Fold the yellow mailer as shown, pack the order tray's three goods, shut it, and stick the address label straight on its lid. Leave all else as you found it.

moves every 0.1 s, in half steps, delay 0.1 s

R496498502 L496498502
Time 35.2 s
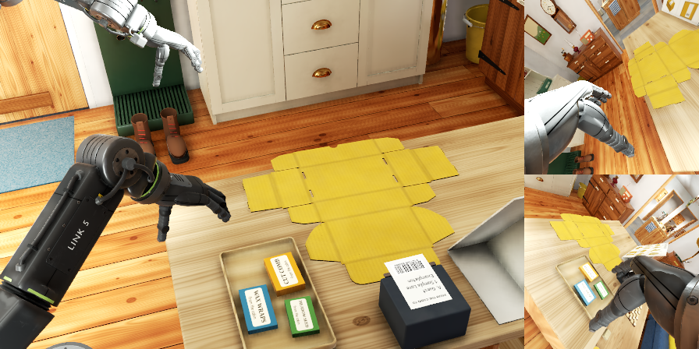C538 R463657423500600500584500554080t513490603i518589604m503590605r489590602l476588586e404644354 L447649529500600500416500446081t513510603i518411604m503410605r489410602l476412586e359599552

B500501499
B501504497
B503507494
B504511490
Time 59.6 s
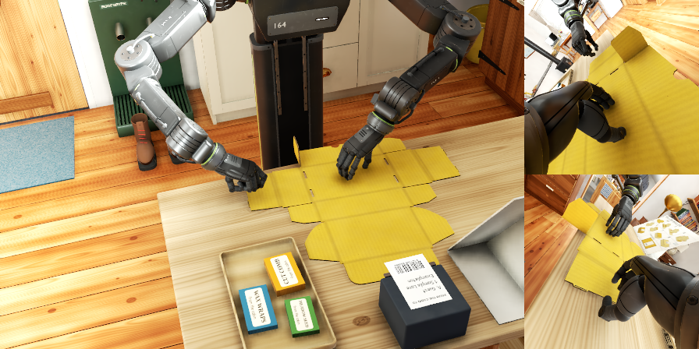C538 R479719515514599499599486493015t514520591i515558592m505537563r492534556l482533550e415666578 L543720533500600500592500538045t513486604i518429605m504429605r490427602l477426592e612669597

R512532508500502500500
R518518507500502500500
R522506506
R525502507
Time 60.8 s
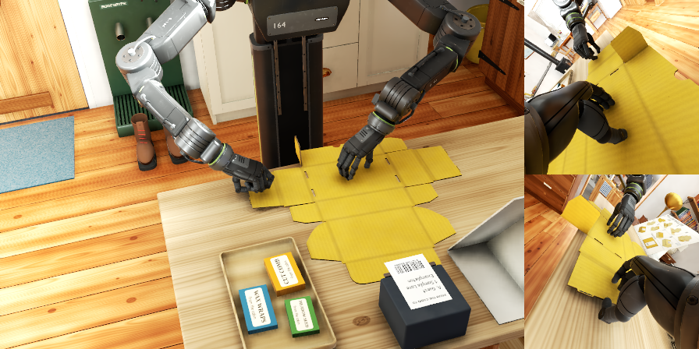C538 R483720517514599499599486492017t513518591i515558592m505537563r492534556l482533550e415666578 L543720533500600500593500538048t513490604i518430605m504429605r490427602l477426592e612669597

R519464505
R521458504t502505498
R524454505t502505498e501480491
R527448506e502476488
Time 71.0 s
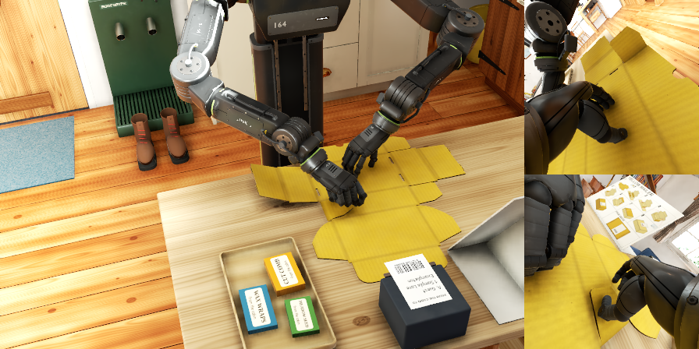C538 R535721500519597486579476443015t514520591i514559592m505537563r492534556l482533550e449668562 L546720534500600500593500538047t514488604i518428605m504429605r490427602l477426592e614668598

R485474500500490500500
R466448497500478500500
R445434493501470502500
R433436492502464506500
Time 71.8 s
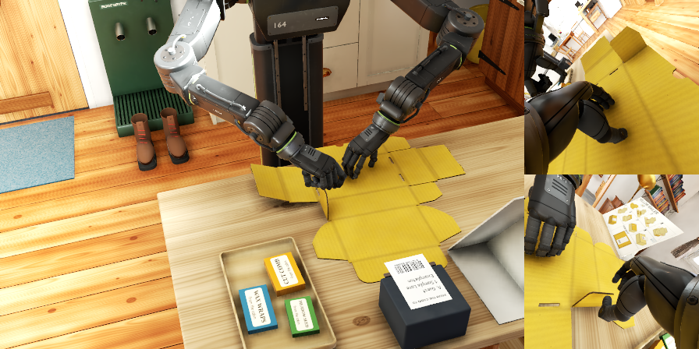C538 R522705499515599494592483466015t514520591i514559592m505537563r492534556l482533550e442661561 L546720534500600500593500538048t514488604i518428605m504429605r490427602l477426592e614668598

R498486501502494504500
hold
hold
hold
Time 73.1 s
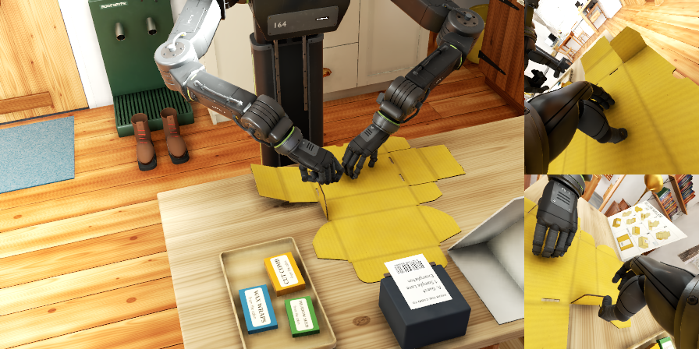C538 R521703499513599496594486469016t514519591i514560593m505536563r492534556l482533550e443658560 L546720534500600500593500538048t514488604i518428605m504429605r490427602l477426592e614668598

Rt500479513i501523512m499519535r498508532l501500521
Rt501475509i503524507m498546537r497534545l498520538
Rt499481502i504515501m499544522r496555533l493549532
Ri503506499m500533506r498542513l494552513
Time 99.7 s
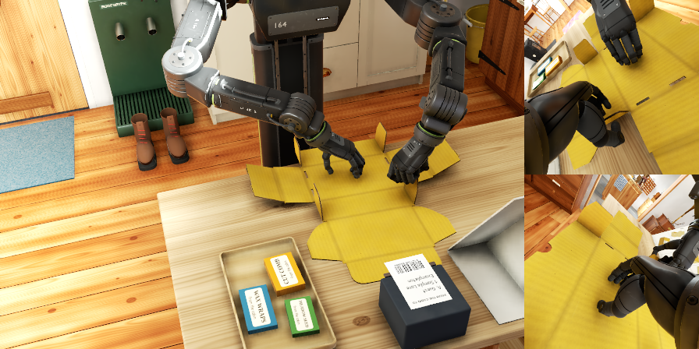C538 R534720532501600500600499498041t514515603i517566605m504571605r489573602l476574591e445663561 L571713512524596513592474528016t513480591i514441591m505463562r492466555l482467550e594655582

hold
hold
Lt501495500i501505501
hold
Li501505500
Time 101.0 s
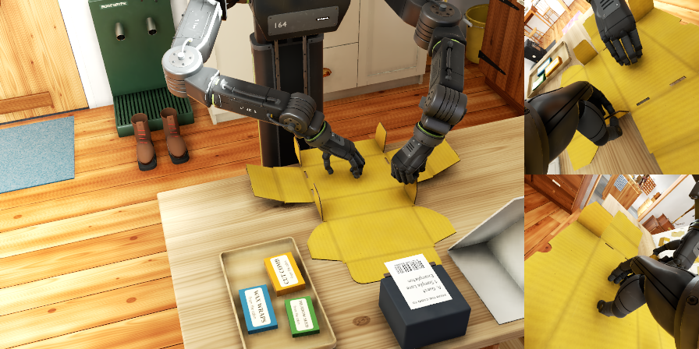C538 R534720532501600500600499498041t514515603i517567605m504571605r489573602l476575591e445663561 L570713512524596513592474527000t514472591i516456592m505463562r492466555l482467550e595655582

Lt501491494i502509493m500500498r500500498l500500498
Lt502485490i503515488m500500497
Lt503483490i504516488r500500497l501500498
Li504517487m500500497l501500498
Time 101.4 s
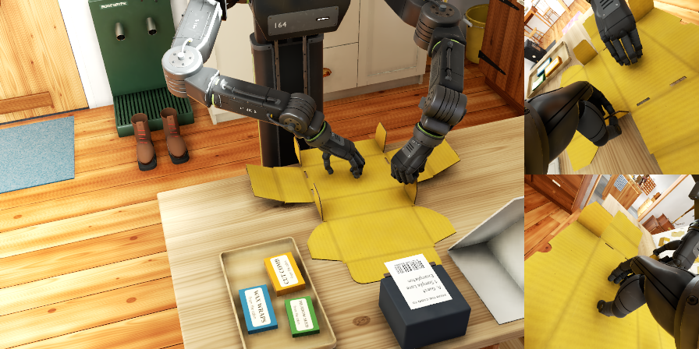C538 R534720531501600500600499498041t514515603i517567605m504571605r489573602l476574591e445663561 L570713512524596513593474527000t515470590i516456591m505463560r492466553l482467548e594655582

Li504517488r500500498
Lm500500497r500500498l500500498
Li504517487r500500498l500500498
hold
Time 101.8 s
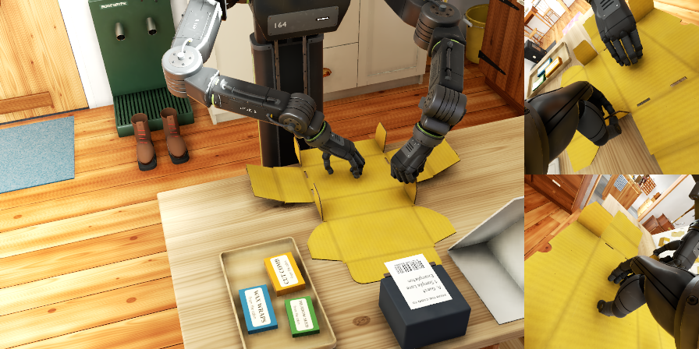C538 R534720531501600500600499498041t514516603i517567605m504571605r489573602l476574591e445663561 L570713512523596513593474527000t515470590i516456592m505463556r492466551l482467546e594655582

Lm500500498r500500498l500499498
L501498502497500499500
L496498506483504496500e539496516
L490496513469508494500m500499498r500499499l500499499
L489496520458510494500
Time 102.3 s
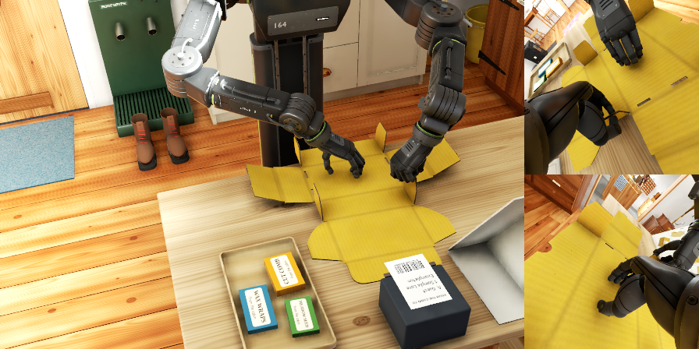C538 R534720531501600500600499499041t514516603i517567605m504571605r489573602l476574591e445663561 L570713512525597508593474527000t514470590i516457592m505463555r492466549l482466544e600655584

L489494526455510495500
L493496529453510496500r500499499e582494554
L494498531451512497500
L494498531451512497500
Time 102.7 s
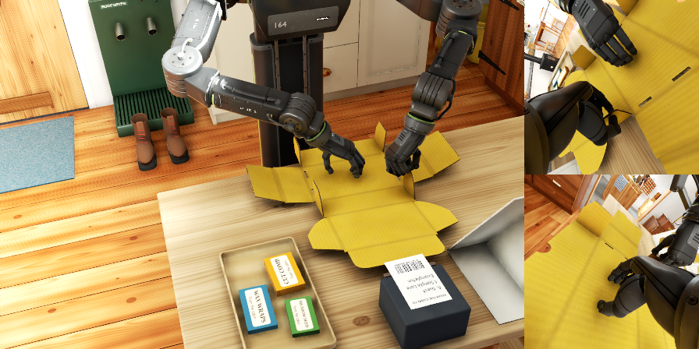C538 R534720532501600501600499499041t514516603i518567605m504571605r489573602l476574591e445664561 L568712515528594481593478528000t514469589i516457592m505462553r492465548l482465543e614654593

L494500531451512497500
L491502530451512497500
L491504530450510500500
L491508530450510500500
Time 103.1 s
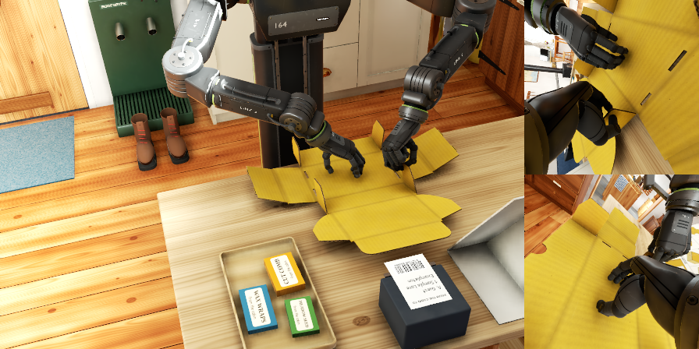C538 R534720532501600501600499499042t515515603i518568605m504571605r489573602l476574591e445664561 L568712518528584453595484528000t514469589i516457592m505462553r492465548l482465543e623656602

L490512533452510501500
L490522537460508502500
L487530540470506502500
L488538538483504492500
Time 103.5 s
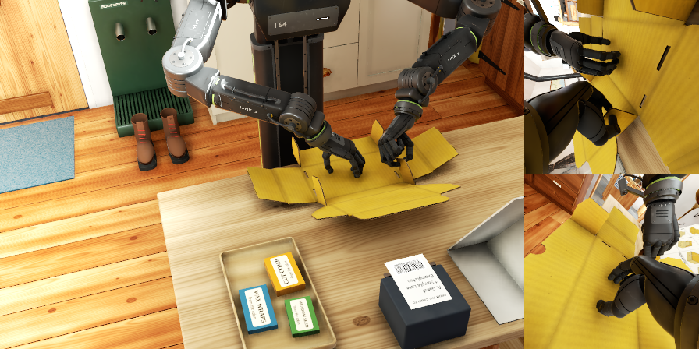C538 R534720532501600501600499499042t515515603i518568605m504571605r489573602l476574591e445664561 L566712522524568431596492526000t513469589i516457592m505462553r492465548l482465543e627664611

L487542530497502482500
L492534517501500482500t504486493i504517486r499499499
hold
hold
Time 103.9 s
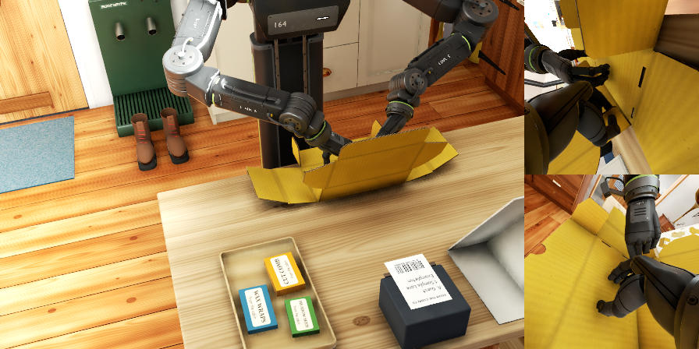C538 R534720532501600500600499499042t515515603i518568605m504571605r489573602l476574591e445664561 L564716527528563428596486526000t514469588i516457592m506462552r492464547l482465543e627668612

hold
hold
Lt502492497i502509493
Lt500499500i500501500
Lt500501500i500499500
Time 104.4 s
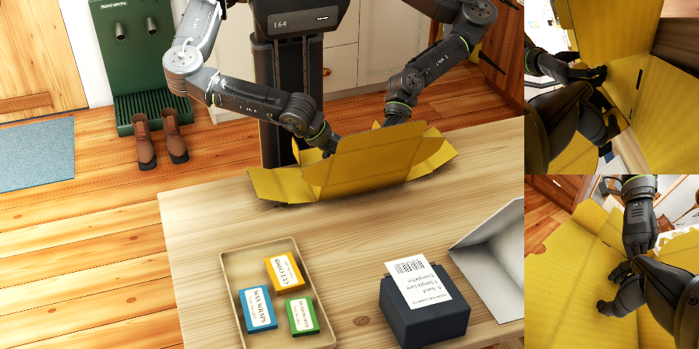C538 R534720532501600500600499499042t515515603i518568605m504571605r489573602l476575591e445664561 L564716527529563428595485526000t514470589i516457592m506462552r491464547l482465543e627668612

L501512497t500502500i500498501
R495516498 Li500497500
Lt500508501i499489500m500501504r500501504l501502502
Lt500512502i498486499m500502506r500501503l500501502
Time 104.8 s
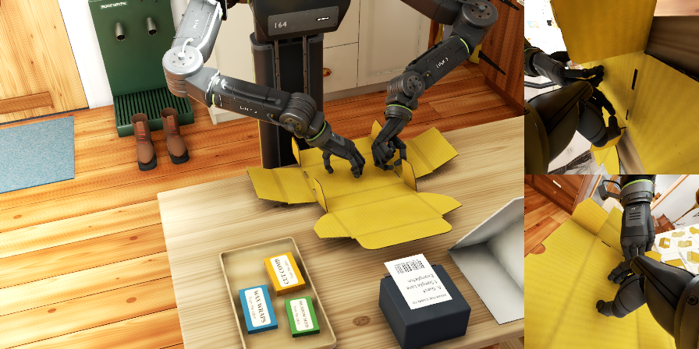C538 R534720532501600501600499499042t515515603i518568605m504571605r489573602l476575591e445664561 L565718527529563428596485526001t514472589i516454593m506462553r491464547l482465543e626668612

Lm500501506r500502505l500501505
Lt500503500m500500505r500500503l500501504
Lr500500503l500500503
Lt500498500m500500502r500500502
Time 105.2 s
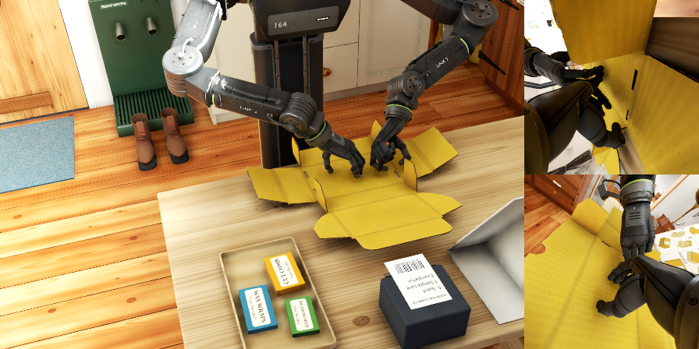C538 R534720532501600501600499499042t515515603i518568605m504571605r489573602l476575591e445664561 L565718527529563428596485526017t514482590i514442592m506464560r491466552l482467548e626668612

Ll501500501
L497480514502500499500m500500501r500500502
L494444537507498501500
L493422566517494504500r500500501l500500501
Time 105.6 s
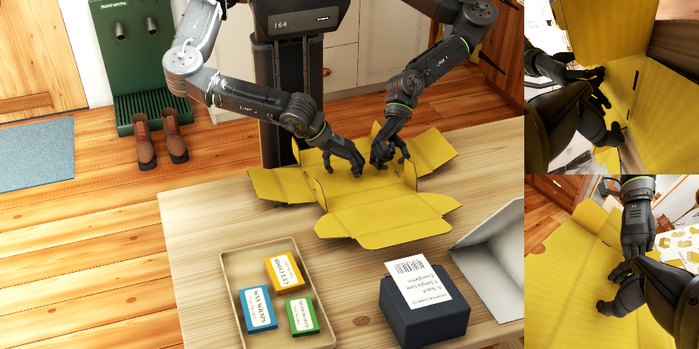C538 R534720532501600501600499499042t515515603i518568605m504571605r489573602l476574591e445664561 L564715529529564429595485526015t513480590i514441592m506464562r491466555l482467549e628666613

L494422594527488508500
L493442612534486507500
L492468623534486507500
L489508616527488506500
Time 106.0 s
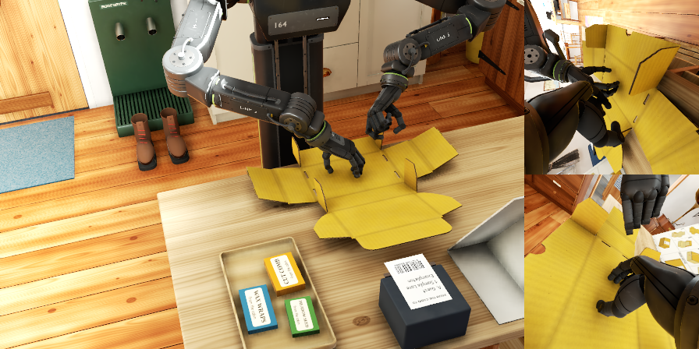C538 R534720532501600501600499499042t515515603i518568605m504571605r489573602l476575591e445664561 L563704547531576442594485530015t514480590i514441592m506464562r491466555l482467550e633660618

L488556594
L489572566
L493554535
hold
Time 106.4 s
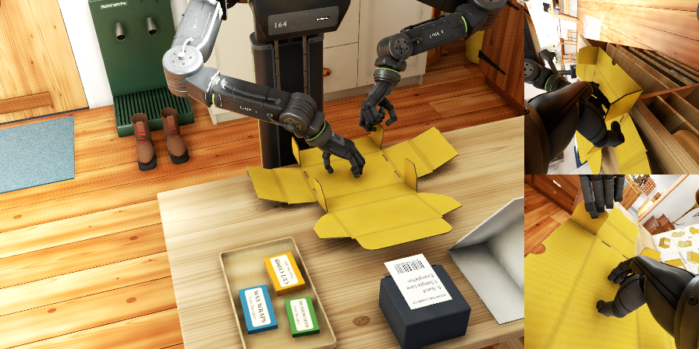C538 R534720532501600501600499499042t515515603i518568605m504571605r489573602l476574591e445664561 L562713560531580448593484532015t514480590i514441592m506464562r491466555l482467550e634664624

hold
hold
hold
L491500510500492500500e497500493
L484500520500486500500e492510491
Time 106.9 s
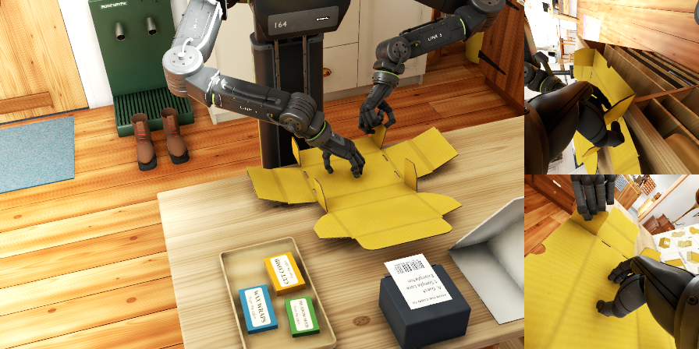C538 R534720532501600501600499499042t515515603i518568605m504571605r489573602l476574591e445664561 L562714561531580449593484532015t514480590i514441592m506464562r491466555l482467550e634664624

L484500520
L489500511500492500500
hold
hold
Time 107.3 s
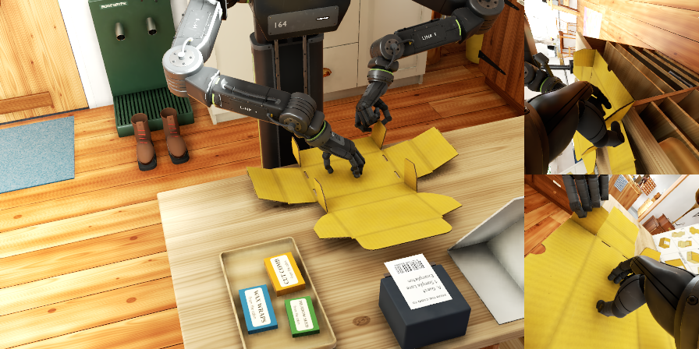C538 R534720532501600501600499499042t515515603i518568605m504571605r489573602l476575591e445664561 L560714564534580451591484538015t514480590i514441592m506464562r491466555l482467550e633666623

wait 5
L498502501
hold
hold
L499500498
L499500498
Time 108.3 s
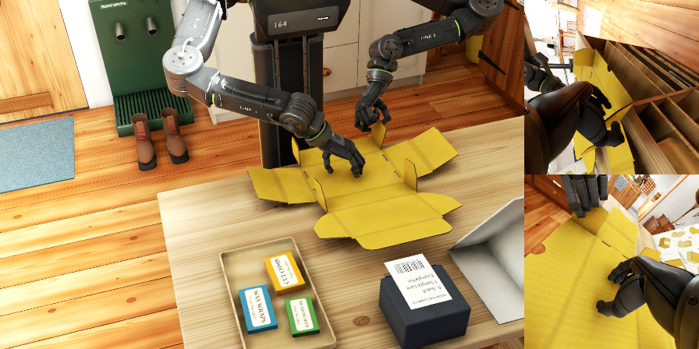C538 R534720532501600501600499499042t515515603i518568605m504571605r489573602l476574591e445664561 L560714564535580451591484538015t514480590i514441592m506464562r491466555l482467550e633666623

Lt501497500i501503500
Lt501495500i501505500
Li501505500
Li500505500
Li500505500
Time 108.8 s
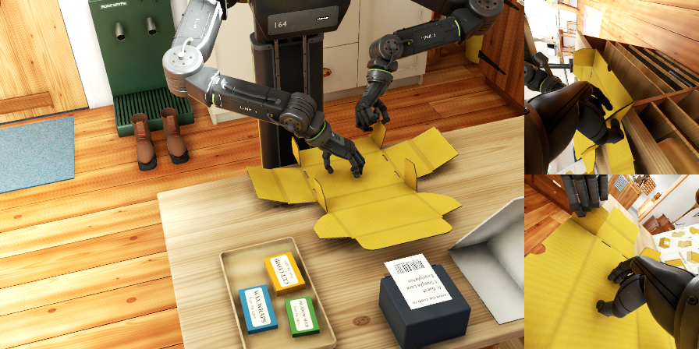C538 R534720532501600501600499499042t515515603i518568605m504571605r489573602l476574591e445664561 L560714564535580451591484538008t514475590i515447592m506464562r491466555l482467550e633666623

Lt500498500i500505500
Lt500498500i501505500
Lt500497500i501505500
Lt500497500i501505500
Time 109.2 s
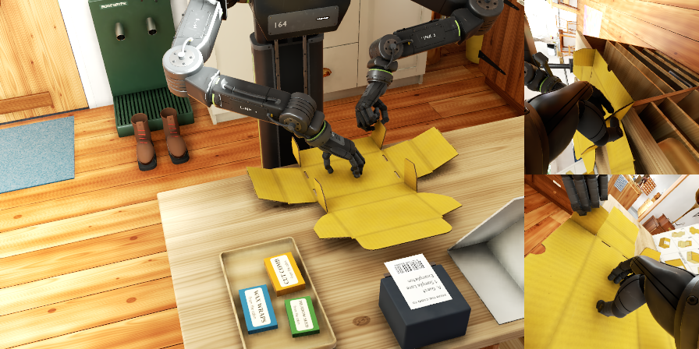C538 R534720532501600501600499499042t515515603i518568605m504571605r489573602l476575591e445664561 L560714564535580451591484538002t515473591i516453592m506464562r491466555l482467550e633666623

Lt500496500i500505499
Lt500496500
Lt500498498i500503498
Lt501491495i502509494m500500498r500500498l501500498
Lt502485490i503515489m500500497
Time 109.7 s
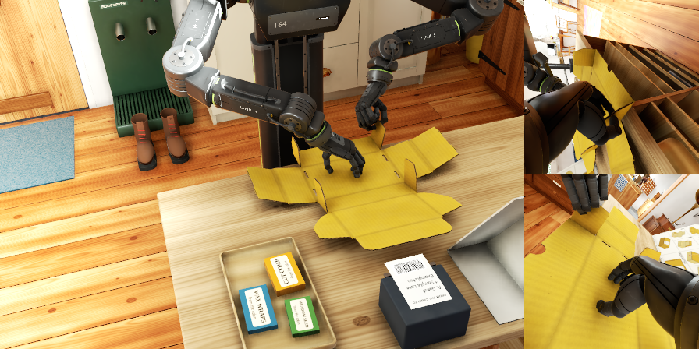C538 R534720532501600501600499499042t515515603i518568605m504571605r489573602l476574591e445664561 L560714564535580451591484538000t515470590i516456592m506464562r491466555l482467550e633666623

Lt502483489i504516487r500500498l501500498
Lt502483490i504517487m500500497r500500498l500500498
Lr500500498
Lm500500497r500500498l500500498
Lr500500498
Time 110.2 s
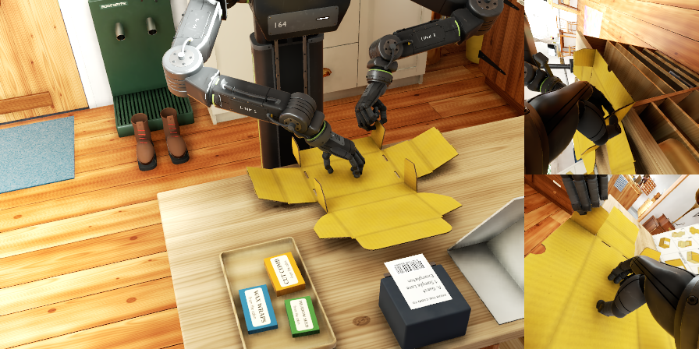C538 R534720532501600501600499499042t515515603i518568605m504571605r489573602l476574591e445664561 L559714563534580451591485538000t515469590i516456592m506463557r492466551l482467546e633666623

hold
Lm500500498r500500498l501499498
L499496492509498501500
L497488477526496504500
L498480464538494508500m500499498r500499498l500500499
L503478455546494511500
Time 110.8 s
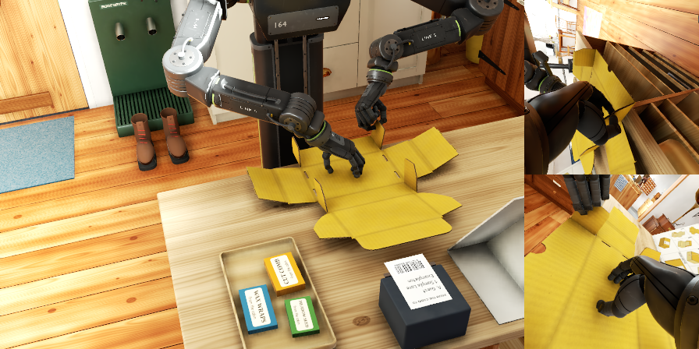C538 R534720532501600500600499499042t515515603i518568605m503571605r489573602l476574591e445664561 L559714562533584457591483538000t514469590i516457592m506463554r492466549l482466544e632664619

L506480452549492512500
L510482452549492512500
L512486451549492514500
L511492450548494515500
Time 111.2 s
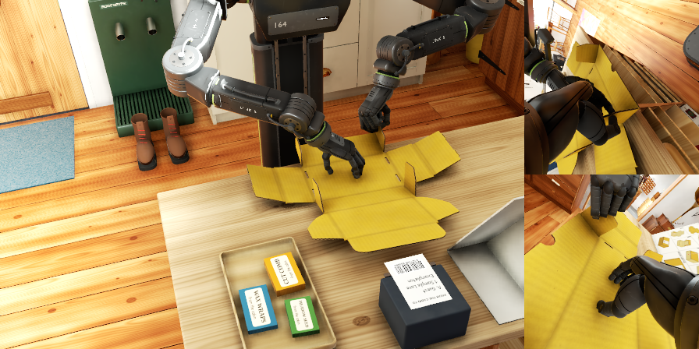C538 R534720531501600500600499498043t514515603i517570605m503571605r489573602l476574591e445664561 L560711556529594483591478536000t514469590i516457592m506462553r492465548l482466543e629660611

L510500448548494515500
L510510448548492515500
L508522449545492513500e454504448
L508534447537492510500e452500449
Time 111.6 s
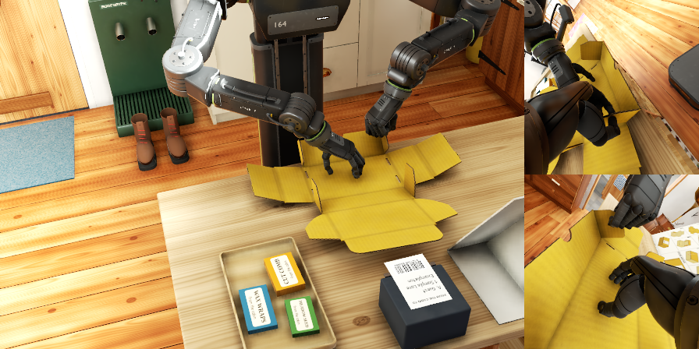C538 R534720531501600500600499498043t513515603i517571605m503571605r489573602l476574591e445664561 L561710548520597511592477533000t513471589i516458590m506462553r492465548l482466543e622659603

L507536456525494507500t505481490i503513492r500499499l500499499e460498458
L506530473i502511494
Li502512494
hold
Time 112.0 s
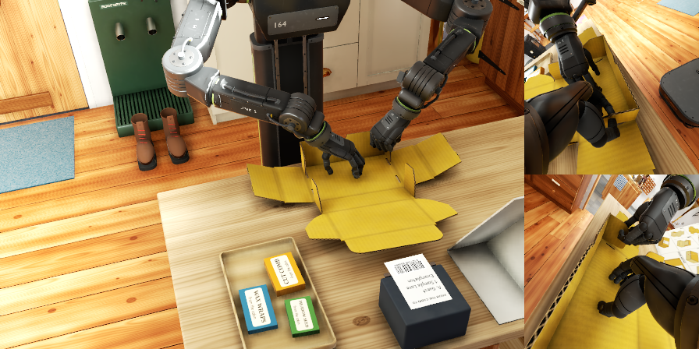C538 R534720531501600500600499498043t513515603i517571605m504571605r489573602l476575591e445664561 L562713542516595525592476532000t511472590i517460587m506462553r492464547l482465543e617658597

hold
hold
Lt503490496i501506497
Lt500500499i500501500
Lt500501500i500499500
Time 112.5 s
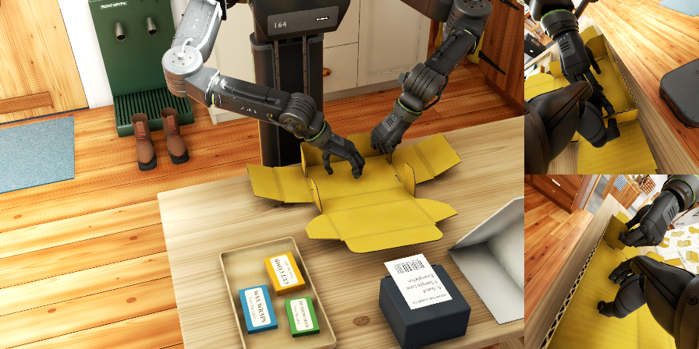C538 R534720531501600500600499498043t513515603i517571605m504571605r489573602l476574591e445664561 L562713541516596525592476532000t511472590i517460587m506462553r492464547l482465543e617658597

Lt501501500i500498501
Lt501502500i500497500
Lt500503500
Lt500508500i498488502m500501505r500500502l500501503
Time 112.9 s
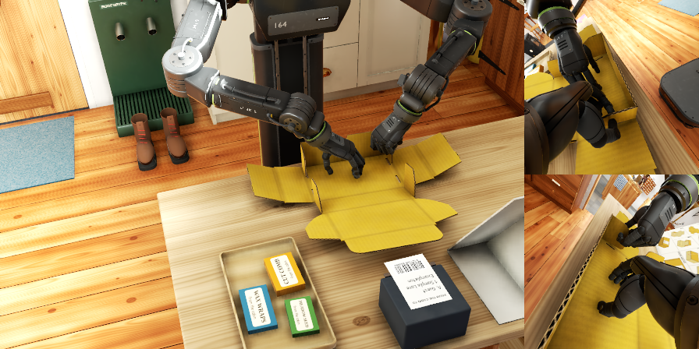C538 R534720531501600500600499498043t513515603i517570605m504571605r489573602l476575591e445664561 L562714542516595525592476532003t511475590i517458587m506462551r492464547l482465543e618659598

Lt501511500i497485503m500501508r500501503
Lt502507501i498487503m499501508r500502506l500501505
Lt502500501i499493502r500500504l500501503
Lt501496500m500500503r500500503l500500502
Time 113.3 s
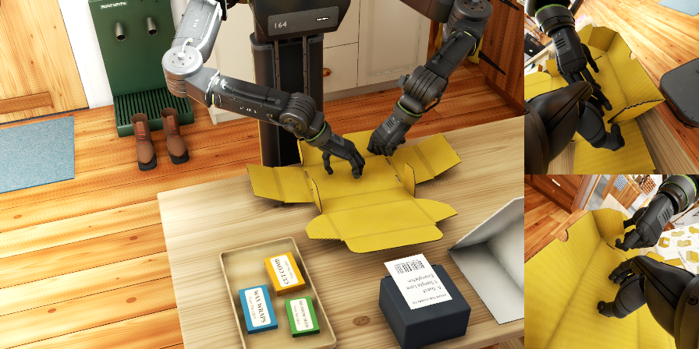C538 R534720531501600500600499498043t513514603i517570605m504571605r489573602l476575591e445663561 L562715542516595525592476532019t513485590i515443591m505464560r492466551l482466547e618659598

Lt501496500r500500502l500500501
Ll500500501
Lr500500502l500500501
L498488505r500501502l501501502
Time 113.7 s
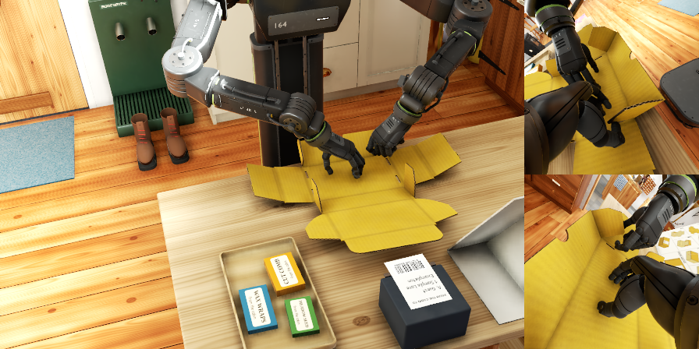C538 R534720531501600500600499498043t513514603i517570605m504571605r489573602l476574591e445663561 L562715542516595525592476532016t514481591i514442591m505464562r492466554l481467548e618659598

L494468518
L495448528e522462510
L493438535e524452511
L495446528
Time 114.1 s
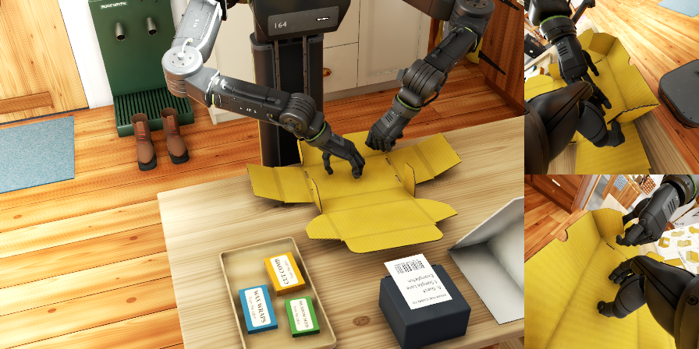C538 R534720531501600500600499498043t513514603i517570605m504571605r489573602l476575591e445664561 L562710545516596525592476532015t514480591i514442591m506463562r492467556l482468550e621654599

L497466519
hold
hold
hold
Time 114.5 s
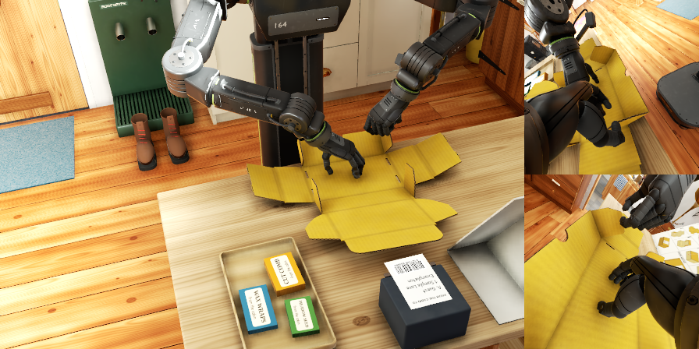C538 R534720531501600500600499498043t513514603i517570605m504571605r489573602l476574591e445664561 L561704548516595525592476532015t514480591i514442591m506463562r492467556l482468550e622651600

hold
hold
L501498506488506497500
L503498512473510492500
L504496515463512490500
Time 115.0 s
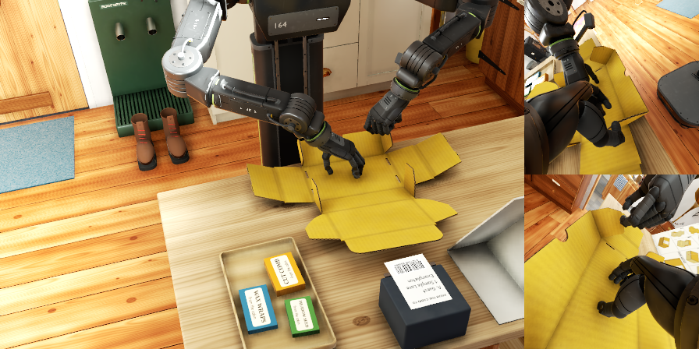C538 R534720531501600500600499498043t513514603i517570605m504571605r489573602l476574591e445664561 L562704549518596519592476532015t514480591i514442591m506463562r492467556l482468550e624651602

L505496517461512490500
L503498518461514490500
L503504518461514490500
L503526516466512491500
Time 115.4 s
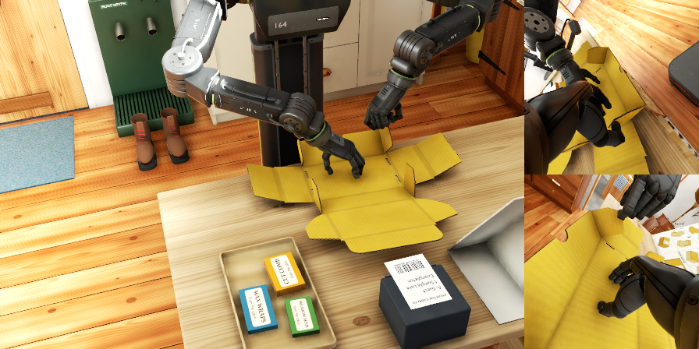C538 R534720531501600500600499498043t513514603i517570605m504571605r489573602l476575591e445664561 L563703551524597498593478530015t514480591i514442591m506463562r492467556l482468550e627650606

L504546514471510493500
L502542510
L501526506490504498500
hold
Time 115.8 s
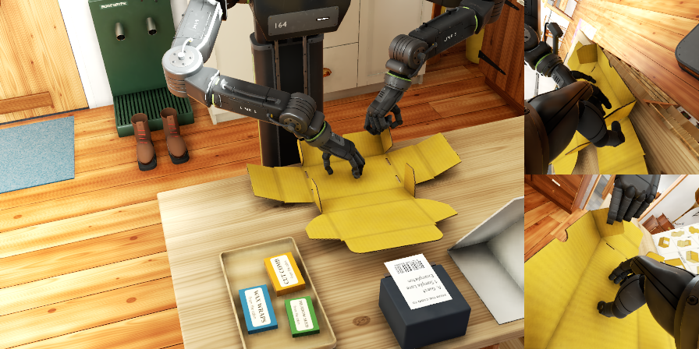C538 R534720531501600500600499498043t513514603i517570605m504571605r489573602l476575591e445664561 L564710552527594481594479529015t514480591i514442591m506463562r492467556l482468550e631653611

hold
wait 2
Lt500495500i500505500
hold
Li500505500
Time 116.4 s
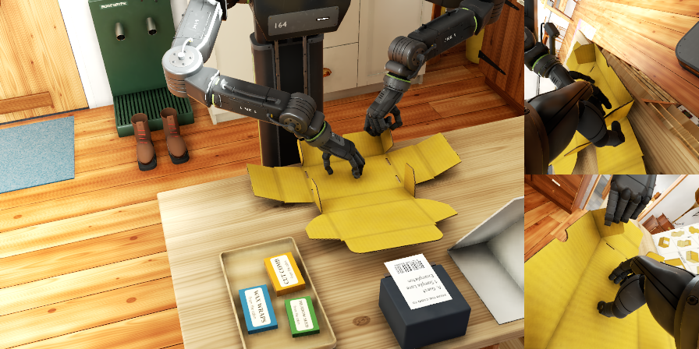C538 R534720531501600500600499498043t513514603i517570605m504571605r489573602l476574591e445664561 L563710552527594480594479528012t514478591i514444592m506463562r492467556l482468550e631653612

Li501505500
Lt501498500i501505500
Lt500498500i500505500
Lt500497500i500505500
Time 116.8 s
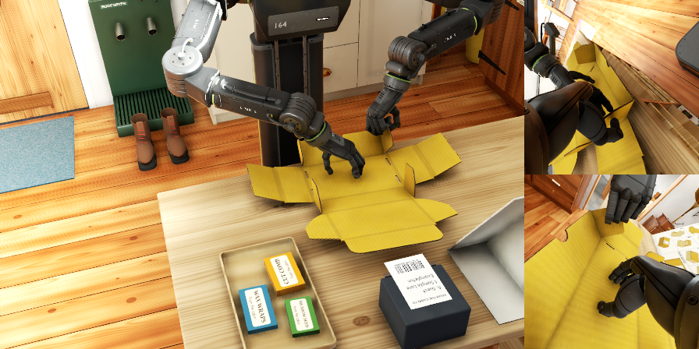C538 R534720531501600500600499498043t513514603i517570605m504571605r489573602l476574591e445664561 L563710552527594480594479528005t515474591i515450592m506463562r492467556l482468550e631653612

Lt500497500i501505500
Lt500497500i501505500
Lt500496500
Lt500496500
